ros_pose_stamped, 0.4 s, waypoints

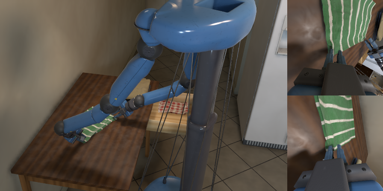R 476 -7 835, 72 21 -66, 67 0 74, 16. L 482 289 835, 4 -65 -76, -17 -75 64, 16. Base. Camera -596 1252 2041, 47 -70 -54, -82 -58 3
right_pose: {position: {x: 0.4763, y: -0.0073, z: 0.8347}, orientation: {x: 0.613, y: 0.674, z: 0.352, w: 0.217}}
right_gripper: {position: 0.0157}
left_pose: {position: {x: 0.4816, y: 0.2889, z: 0.8355}, orientation: {x: 0.935, y: -0.072, z: 0.049, w: 0.344}}
left_gripper: {position: 0.0164}
base: {forward: 0.0000, left: 0.0000, turn_left: 0.000}

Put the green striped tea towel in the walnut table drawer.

right_pose: {position: {x: 0.4524, y: -0.0098, z: 0.8579}, orientation: {x: 0.617, y: 0.673, z: 0.345, w: 0.216}}
left_pose: {position: {x: 0.4817, y: 0.3093, z: 0.8596}, orientation: {x: 0.937, y: -0.068, z: 0.050, w: 0.338}}
base: {forward: -0.0001, left: 0.0000, turn_left: 0.000}
